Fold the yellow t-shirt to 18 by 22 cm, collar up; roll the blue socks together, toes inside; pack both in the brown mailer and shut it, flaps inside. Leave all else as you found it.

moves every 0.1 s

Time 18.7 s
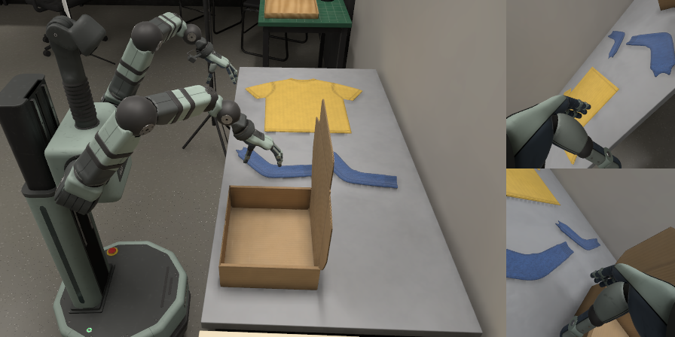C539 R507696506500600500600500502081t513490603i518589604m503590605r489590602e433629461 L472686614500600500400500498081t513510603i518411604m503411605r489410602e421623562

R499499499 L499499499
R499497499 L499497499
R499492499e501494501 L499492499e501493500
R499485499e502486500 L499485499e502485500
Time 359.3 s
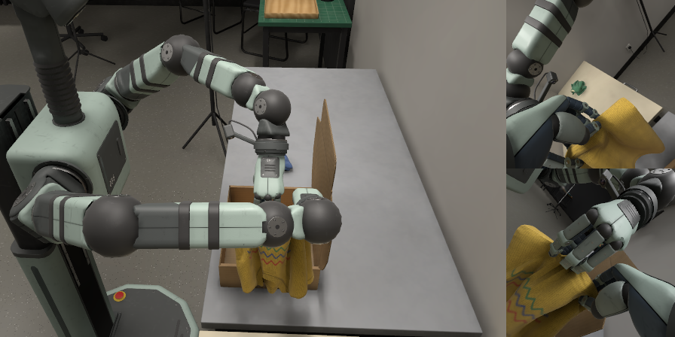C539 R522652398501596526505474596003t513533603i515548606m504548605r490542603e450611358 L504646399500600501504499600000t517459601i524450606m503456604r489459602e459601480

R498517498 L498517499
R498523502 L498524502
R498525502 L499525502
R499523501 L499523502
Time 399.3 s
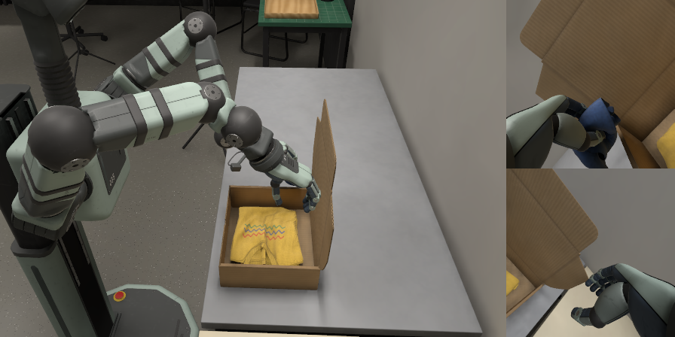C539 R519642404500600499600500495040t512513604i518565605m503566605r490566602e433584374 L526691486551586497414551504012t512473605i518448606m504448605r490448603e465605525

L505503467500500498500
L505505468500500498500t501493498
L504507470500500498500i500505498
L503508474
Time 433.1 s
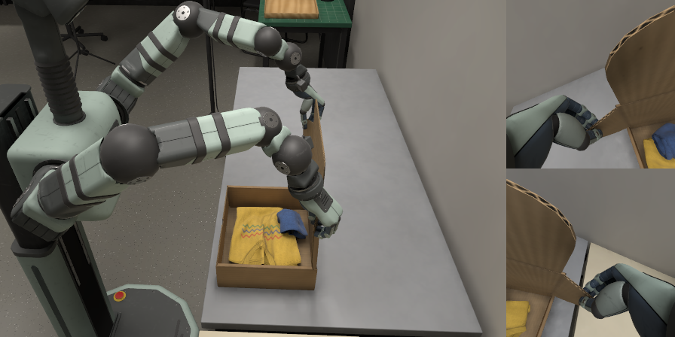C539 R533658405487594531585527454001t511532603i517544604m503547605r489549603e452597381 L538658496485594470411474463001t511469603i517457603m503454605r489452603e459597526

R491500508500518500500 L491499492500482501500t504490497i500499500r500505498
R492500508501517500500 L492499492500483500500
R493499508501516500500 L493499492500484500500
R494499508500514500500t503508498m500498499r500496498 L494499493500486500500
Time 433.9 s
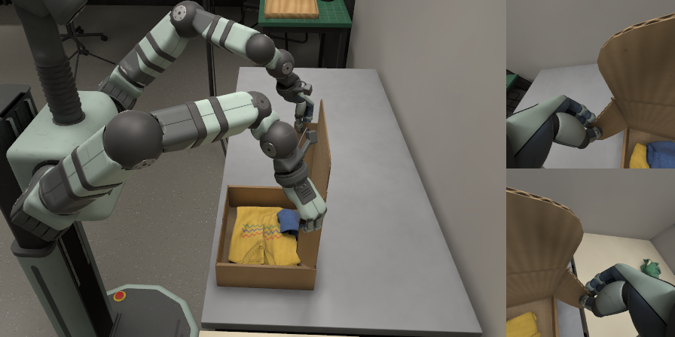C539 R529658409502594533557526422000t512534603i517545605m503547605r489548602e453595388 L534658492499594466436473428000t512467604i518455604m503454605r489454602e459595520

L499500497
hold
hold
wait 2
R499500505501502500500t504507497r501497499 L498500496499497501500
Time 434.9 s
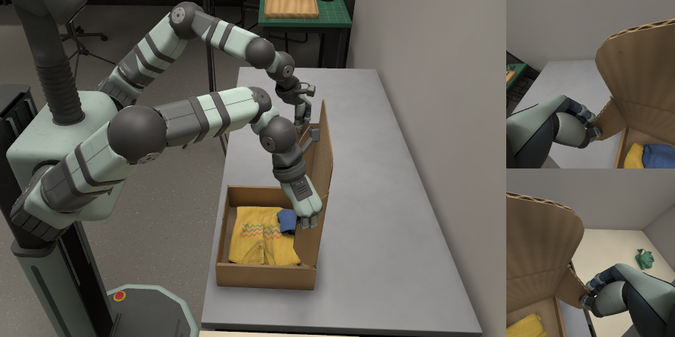C539 R528658411507594534545527415000t513534603i517546605m503547605r490547602e453595393 L533658490503594466448473419000t513467604i518455604m503454605r489455602e459594514

R496501510500515500500e501499524 L495500491500484500500i500504499m500505498e500499476
R496501510501516501500e503501526 L496500491499483500500e501500474
R497501511501517501500e503503527 L497500491499482501500e501501473
R497501511501518500500t502507498i500494498r500499500e503505528 L497500490499482501500e502503472
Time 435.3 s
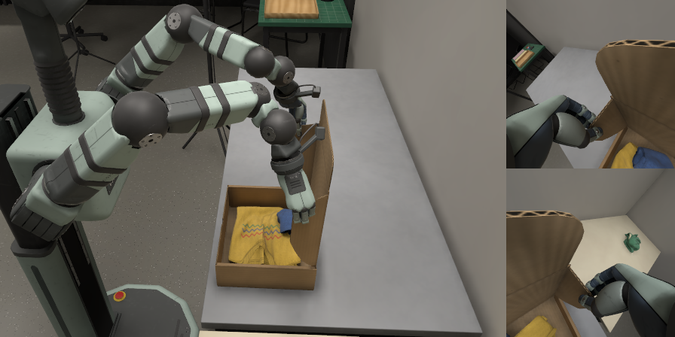C539 R527658414515594532523528407000t514534603i517546605m503547605r490547602e453594402 L531658488512594467470472409000t513467604i518455605m503455605r489455602e459593505

R498501511501518500500e503506527 L497500489499483500500e502505473
R498501510502516501500e503508527 L497500490499484500500e501506474
R499501511502514501500e503509525 L498500490499485501500e501507475
R499501510501512500500e503509522 L499500490499487500500e502508477
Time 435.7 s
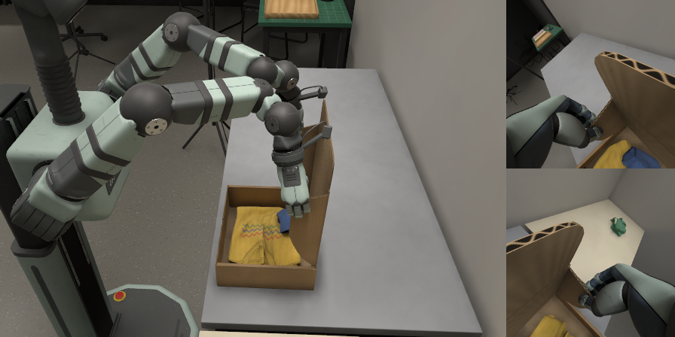C539 R527658417521593529501530404000t514534603i518546605m503547605r490547602e454596413 L531658485519593470491471405000t513467604i518455605m503455605r489455602e459594495

R499500500500500500500e502502501 L499500500500500500500e502502498
hold
Rr500498499
Lt501491497
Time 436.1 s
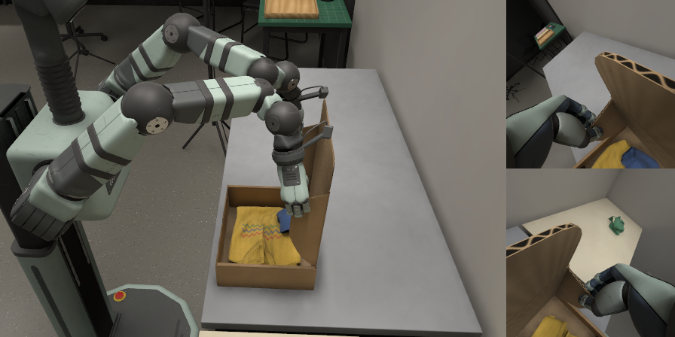C539 R527658417522593528498529404000t514534603i518546605m503547605r490547602e454595412 L531658484519594470493471404000t513468604i518455605m503455605r489456601e459594495

hold
hold
hold
Rt501508497i499494498m500498499r500499500
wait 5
Rt501507498i500495498m500498500r500498499 Lt501493498i499503499m501503499r500501500
Rt500503499i500498499m500499500r500499500 Lt500497499i500501499m500501499
Rt500499500i500501500m500501500r500501500 Lt500501500i500499500m500499500r500499500
hold
Rt500499500i500501500m500501500r500501500 Lt500501500i500499500m500499500r500499500
Rt500499500i500501500m500501500r500502500 Lt500501500i500499500m500499500r500499500
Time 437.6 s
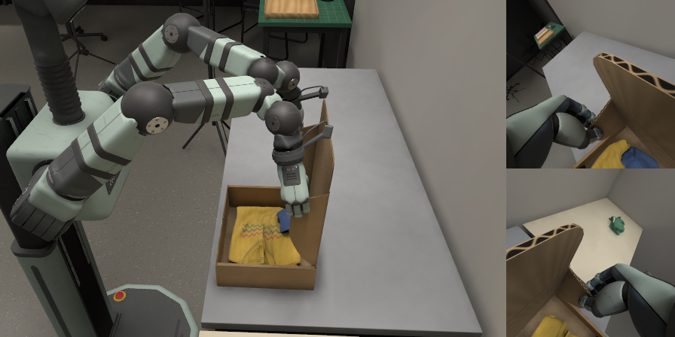C539 R527658418522593529498530404003t513532604i517548605m503548605r489548603e454595413 L531658484519593470493471405003t512469604i518454605m503453606r489455602e459594495

Rt500497500i500502500m500503500r500503500 Lt500503500i500497500m500497500r500497500
Rt500493500i500508500m500507500r500506499 Lt500507500i500493500m500492499r500491500
Rt500493501i500509500m500508500r501507499 Lt500507500i500490500m500490499
Rt500494501i500508500m500508500r500509499 Lm500490499r500490500
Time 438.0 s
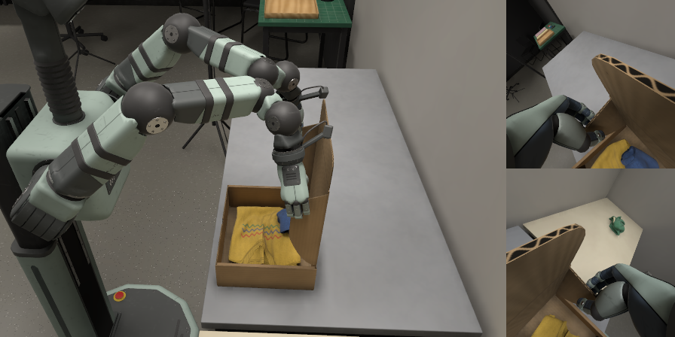C539 R527658418522593529499530405015t513527604i517554605m503554605r490554602e454595413 L531658484519593470493471405015t512474604i518447605m503446605r489447602e459594495

Ri500502500m500503500 Li500497500m500496500r501492500
Rt500498500i500499500m500499500r500504500 Lm500500501
Rt500497500i500499500m500499500r500503500 Lt500503501i500499501m500500501r501495500
Rt500494500i500504500m500503500r500505500 Lt500507500i500495500m500496500r501493499
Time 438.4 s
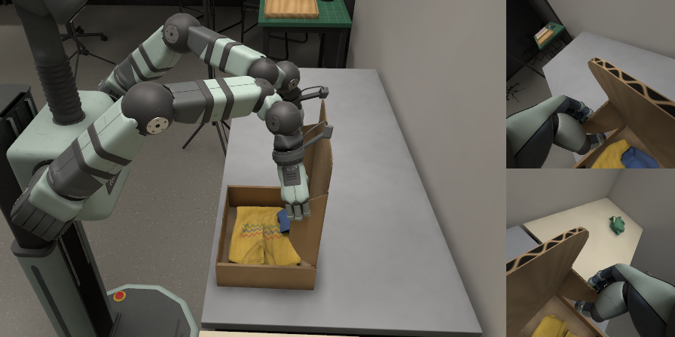C539 R527658418522593529499530405021t513524604i517557605m503558605r490561602e454595413 L531658484519594470493471405022t512477604i518443605m503441605r490439602e459594495

Rt500491500i500508500m501508500r500505500 Lt500510500i500491500m501492500r500494500
Rt500489500i500510500m501512500r500506500 Lt500511500i500489500m501488500r499494500
Rt500489500i500510500m501514499r500507500 Lt500510500i500490500m501487499r499495501
Rt500492500i500507500m500507500r500506500 Lm500493499r499496501
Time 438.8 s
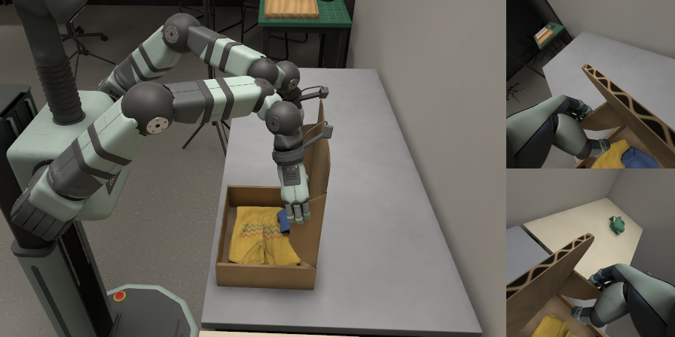C539 R527658418522593529499530405043t513513604i518566605m504570605r490569602e454595413 L531658484519594470493471405045t512488605i518432605m504430605r489430602e459594495

Rm500501500r500505500 Lm500499500
Lr500499500
Rr500501501 Lm500502501
Rr500499501
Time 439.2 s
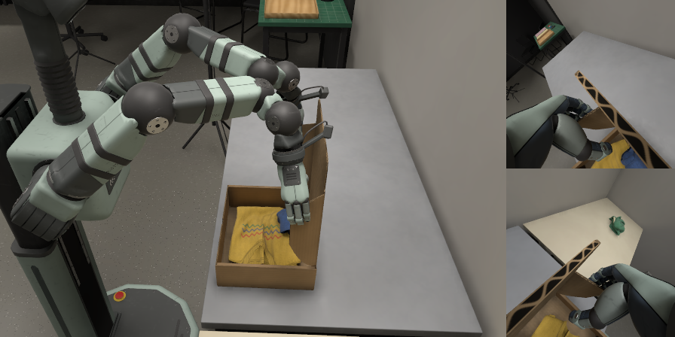C539 R527658418522593529499530405050t513508604i518570605m504571605r490574602e454595413 L531658484519594470493471405050t512492604i518430605m504428605r489427602e459594495

Rr500498501 Lr500501500
Rr500497500 Lr500502500
Rr500496500
Lr501503500
Rr500496500
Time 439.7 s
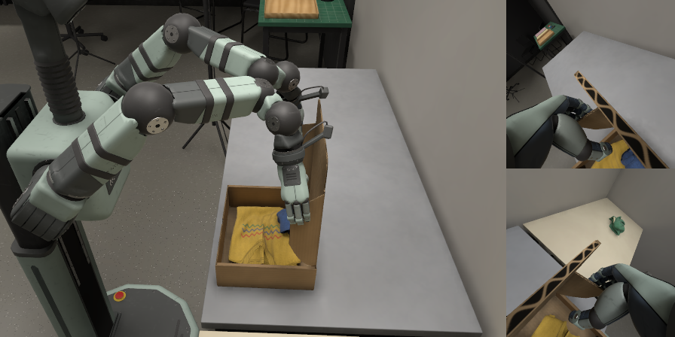C539 R527658418522593529499530405050t513508604i518570605m504571605r490573602e454595413 L531658484519594470493471405050t512492604i518430605m504429606r489427602e459594495

R498499500 L498499500r501503500
R498499501r500496500 Lr500503500
Lr500504500
R498499500 L498499500
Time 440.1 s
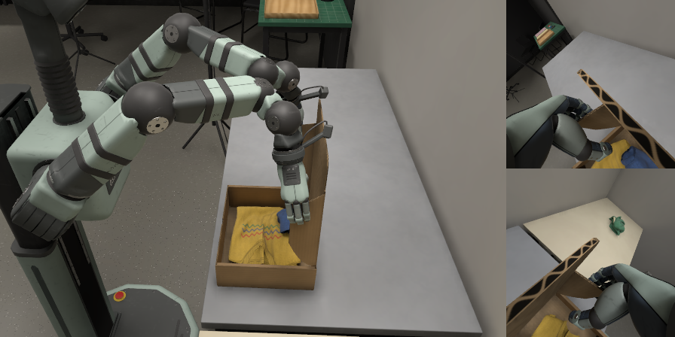C539 R527658418522593529499530405050t513508604i518570605m504571605r490572602e454595413 L531658484519593470493471405050t512492604i518430605m504429606r490428602e458594495

hold
R498499500r500497499
R498499500500498499500 L498499500500502499500r499503499
R497499499501495498500 L497499501499505498500
R495499499501492497500 L496499501498508497500
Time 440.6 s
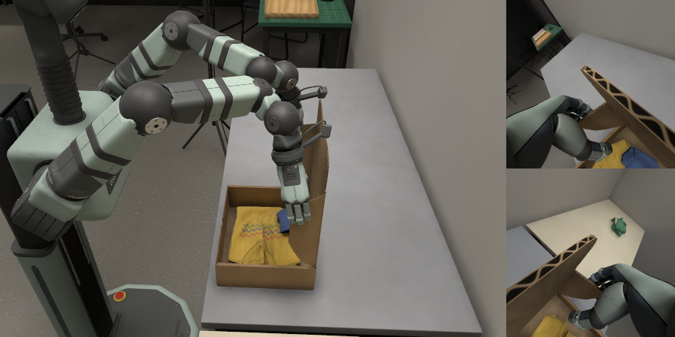C539 R527658418522593530502530405050t513508604i518570605m504571605r489570602e453594410 L531658484519593469489471405050t512492604i518430605m504429606r489430602e458593497

R494499499501490496500 L495499502498510496500r500501500
R495500499501490496500 L495500502499511496500
R496500499502489496500r500499500 L495500501498511496500
R496500498502489496500 L496500502498511496500
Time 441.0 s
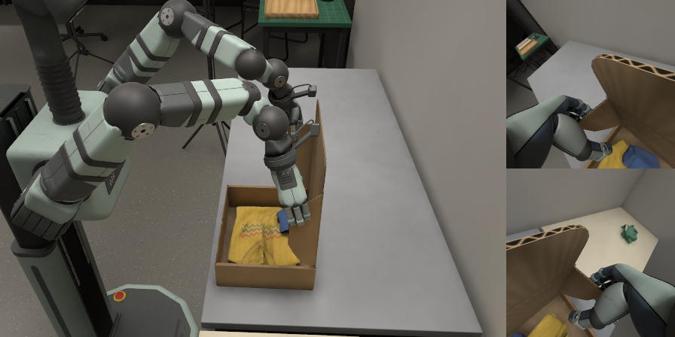C539 R525658418523591535519531407050t513508604i518570605m504571605r489570602e450590401 L529658485519591464473469409050t512492604i518430605m504429606r489430602e455589507

R495500498502488495500 L496500502498512496500r500500501
R495500498501488495500r500500501 L495500503498512496500
R495500498501488495500 L495500503498513495500
R496500498502487495500 L496501503498513495500
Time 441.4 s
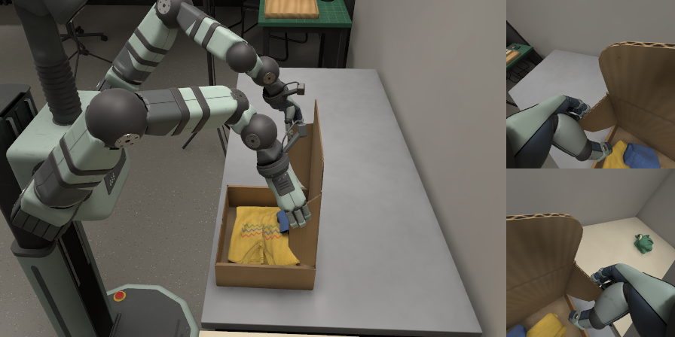C539 R524658417522589540536530412050t513508604i518570605m504571605r489570602e446587391 L528658486518589459457469415050t512492604i518430605m504429606r489430603e452587517

R496500498502487495500 L496500503497513495500r500500499
R496500497502487495500 L496500503497513495500
R496500497502487495500 L496501503498514495500
R495501498502486495500r500501500 L496501502498514495500r500499500
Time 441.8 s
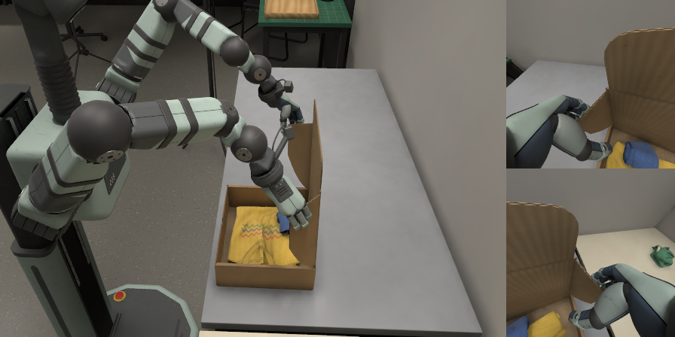C539 R522658416520586547557529423050t513508604i518571605m504571605r489570603e442587381 L527659487515586451436471429050t512492604i518429605m504429606r489430602e448587527

R495501498502486495500 L496501502498514495500
R496500498502486495500 L496500502498514495500
R496500499501486495500 L496500501497514495500i499501500
R496501499501486494500 L497500501497514495500
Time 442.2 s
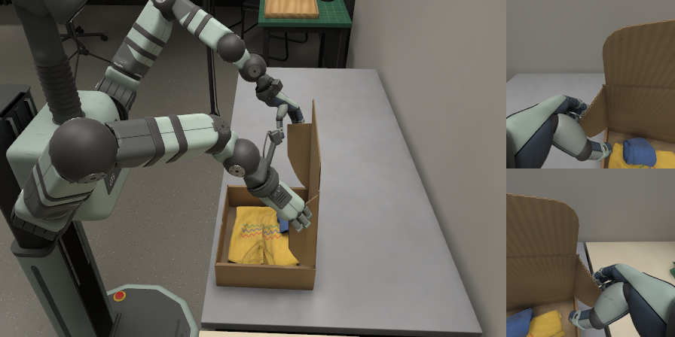C539 R521659415516584553574525438051t513508604i517572605m504571605r489571603e439589372 L525659488511583446420475445051t512492604i518428605m504429606r489429602e446589537

R496501500502486494500i500498500 L496501500498514495500
R496500500502486495500i501497500 L496501500498514494500
R496501500502486495500 L496501499497514495500
R497501500502486495500 L497500500497514495500i501503501
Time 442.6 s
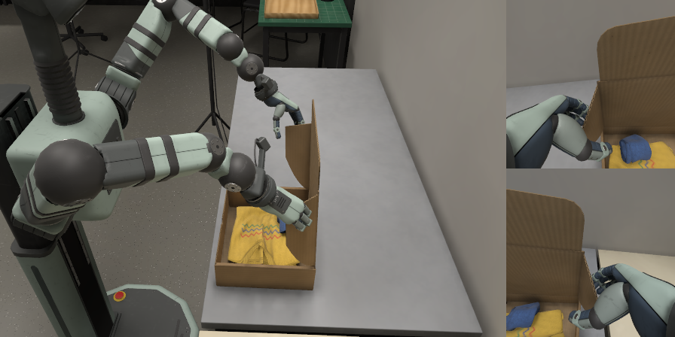C539 R520659415512581557586520453051t513508604i517572605m504571605r489571603e436592363 L524659488506581442410480462051t512492604i517428605m504429606r489429602e444593545

R497500501502486495500i501497500 L497501500498514495500
R496500501502487495500i501496500 L498501499498514495500
R497500501502487495500 L498501499498514495500i502503500
R498500500502487495500 L498501499498513495500
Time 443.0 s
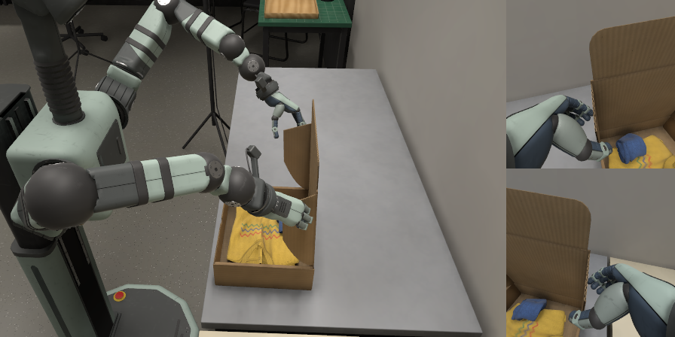C539 R519660415506579561595515471050t513508604i517571605m504571605r489571603e435597356 L524660488500579439403486482050t512492604i517429606m504429606r489429602e443598551

R498500500502487495500 L498501499497513496500
R498501501501487495500 L498500499497513496500
R498501501501488495500i502498501 L498500499498513496500
R498500501502489495500 L499501500498512496500i502502500
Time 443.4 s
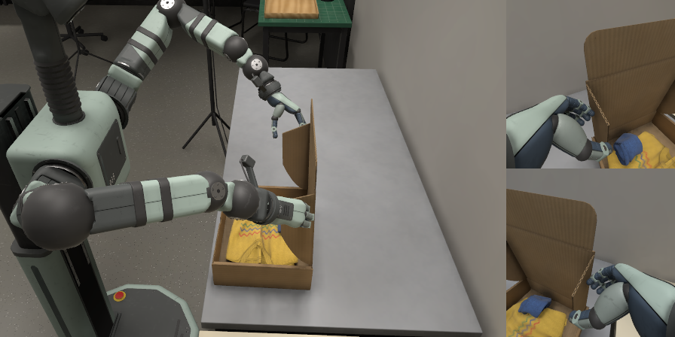C539 R518660415500578562599508490049t513508604i517569605m504571605r489571603e434601352 L523660488493578437400492501050t512492604i517430605m504429606r489429602e443602555

R499500500502489496500i502499501 L499501500498511496500
R499500499501489496500i502500500 L499500500498511496500
R499500499501489496500i502502500 L499500500498511496500
R499500500501492497500 L499500500499508497500i502499500
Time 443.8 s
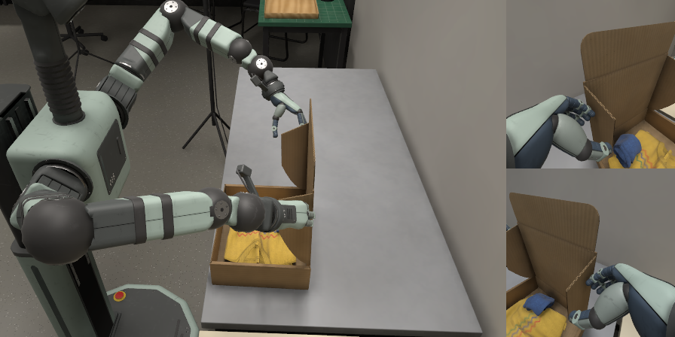C539 R518661414495577563600501508048t513508604i517567606m504571605r489571603e435605349 L524661489487577437402499519049t512492604i517432605m504429606r489429602e444606558

R499500501501496499500i502503500 L499500499500504499500
Ri503504500 Li502498500
L498499498
Ri503504500 Li502497500
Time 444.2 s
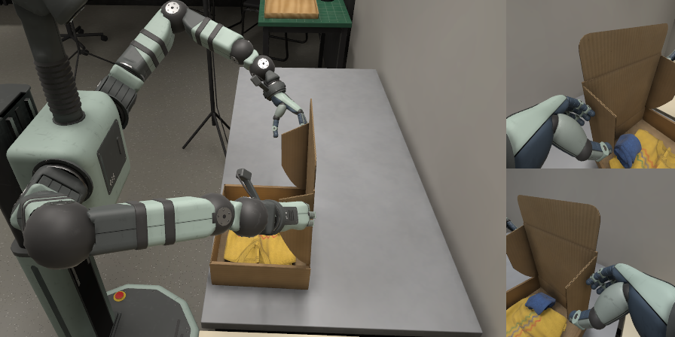C539 R518661413493577564599499511049t513508604i518569605m504571605r489571603e435606349 L524661489486577438402500522049t512492604i518431605m504429606r489429602e444606558

hold
hold
Ri502503500 Li502498500
L497499498
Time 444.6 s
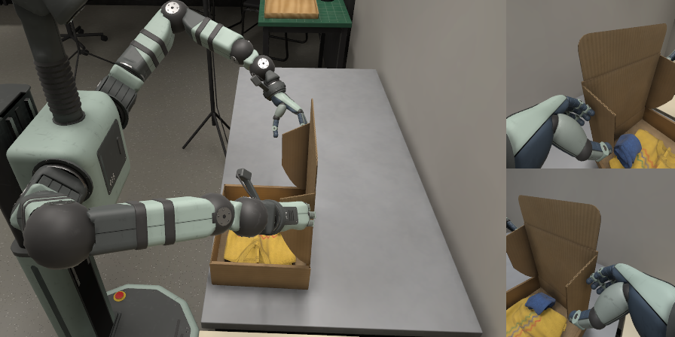C539 R518661413493577564599499511050t513508604i518570605m504571605r489571603e435606349 L524661489486577438402500522050t512492604i518430605m504429606r489429602e444606558

R497499502i501503500 L496499498
R494499502 L494500498
R491500502i501502500 L491501498i502499501
R489501502 L489502498
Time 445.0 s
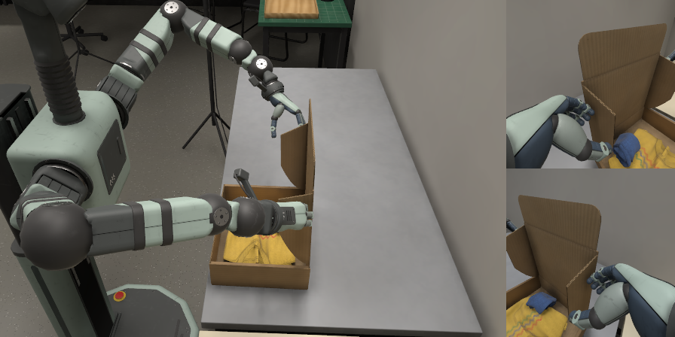C539 R517661414493577564599499511051t513508604i517572605m504571605r489571603e434606348 L522661489486577438402500522051t512492604i518429605m504429606r489429602e443607559

R488501502 L487503499e496505506
R487502503i502501500 L486504499
R486503503 L485505499
R485504503i502500500 L485505499i501500500
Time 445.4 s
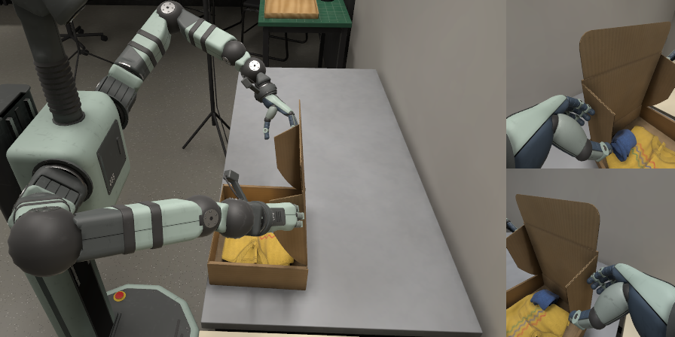C539 R512662414494577564599499511051t513508604i517572605m504571605r489571603e431606346 L517663490487577437402501522051t512492604i518428606m504429606r489429602e440608562

R485505502e496505494 L484506499500501501500i501501500
R485506502e496506494 L485507500
R486506502i502499500 L485507500
R486507502 L485508500
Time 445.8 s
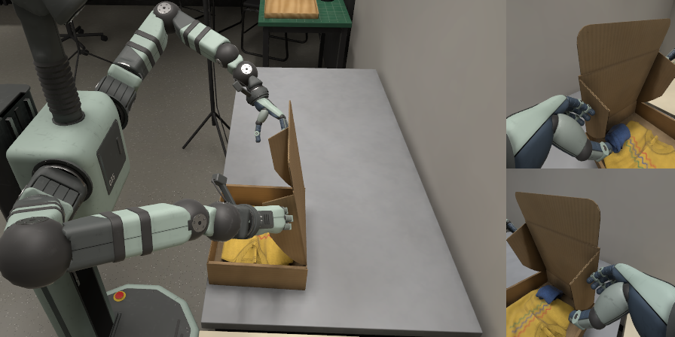C539 R506665414494577564599499511051t513508604i518572605m504571605r489571603e428608343 L511666490486577438403501523050t512492604i519429606m504429606r489429602e437610565

R486507501 L486508500
R486508501i500499501 L487508500i500500499
R488507501 L488507500
R490506501 L490506500
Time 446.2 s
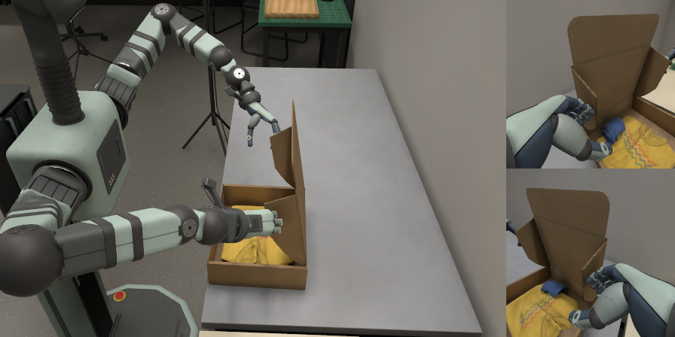C539 R501668415493577564599499511050t513508604i519571606m504571605r489571603e425610341 L506669490485577438403500523050t512492604i518430605m504429606r489429602e434612567

R492505500i499499500 L492505500i499500500
R494504499 L493505501
R495503500 L495503501
R496502500 L496502500
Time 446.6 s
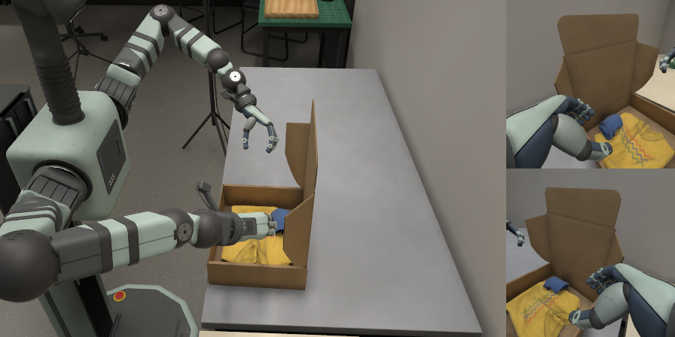C539 R499670415493577564599499511050t513508604i518570606m504571605r489571603e424611340 L504671490485577438403500523050t512492604i518429605m504429606r489429602e433613568

hold
hold
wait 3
R499498500
R499495500e502496501 L499500500e503498500
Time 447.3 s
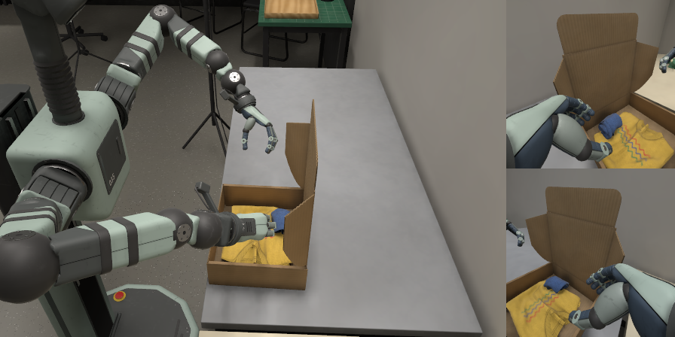C539 R498670415493577564599500511050t513508604i518570606m504571605r489571603e424611340 L503672490485577438403500523050t512492604i518429605m504429606r489429602e433613568

R499491500e502492500 Le504496500
R499489500e502489500 Le505493500
R499487500e502487501 Le506492500
R499485500e502485501 Le506490499
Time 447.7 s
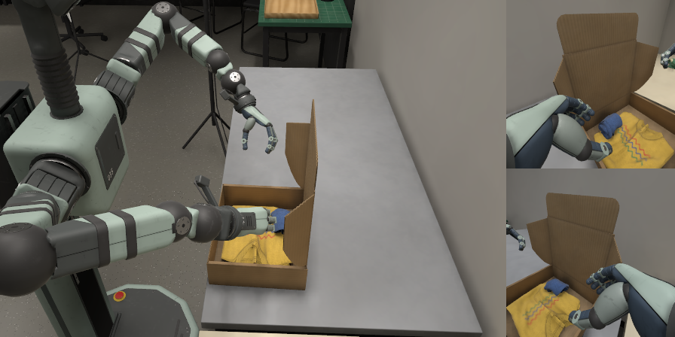C539 R498666415493577564599500511050t513508604i518570606m504571605r489571603e424606339 L503672490485577438403500523050t512492604i518429605m504429606r489429602e435611569

R499483500e502483501 Le507489499
R498481500e501481501 L498500501e508488499
R498479500e501480500 Le508488499
R499479500e502480500 Le509487498
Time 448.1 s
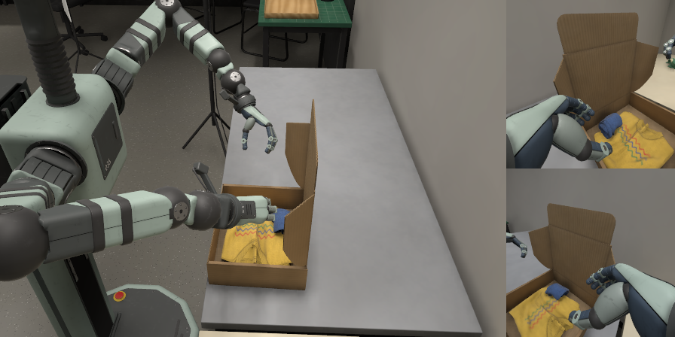C539 R498657415493577564599500511050t513508604i518570606m504571605r489571603e424598339 L503672490485577438403500523050t512492604i518429605m504429606r489429602e438606569

R499479500e502479501 Le510487498
R499479500e501478501 Le510488498
R499479500e501479501 Le510488498
R499479500e501480500 Le510488497
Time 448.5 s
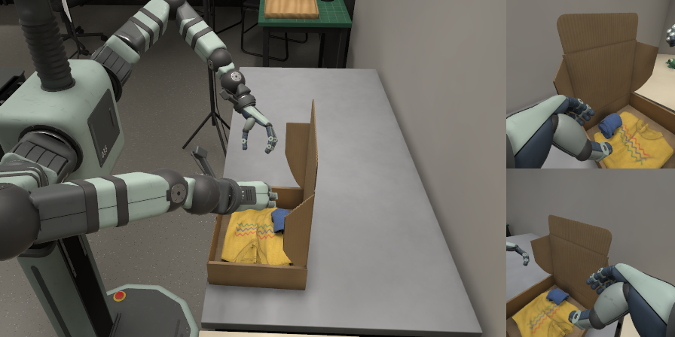C539 R498649415493577564599500511050t513508604i518570606m504571605r489571603e424589340 L503672490485577438403500523050t512492604i518429605m504429606r489429602e441600568

R499480500e502480500 L498499500e510488497
R498482499e502481500 Le509489497
R498484499e502484501 Le508491497
R499486500e502487501 L499499500e507493497
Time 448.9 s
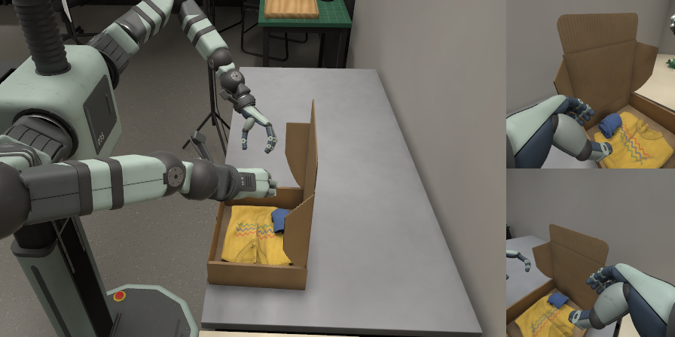C539 R498640415493577564599500511050t513508604i518570606m504571605r489571603e424581339 L503672490485577438403500523050t512492604i518429605m504429606r489429602e445596567

R499489500e502489501 Le505494498
R499491500e502492501
R499494500e502495501
hold
